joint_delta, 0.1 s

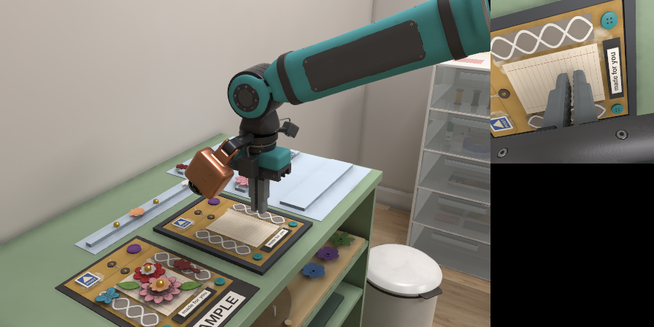R joints 6 -5 118 0 67 -85, 577 -48 48, -1 1 -100, -98 19 1, 5. Camera 290 671 494, 36 -83 -42, -92 -39 -2

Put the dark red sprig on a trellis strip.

R533559435498504467502
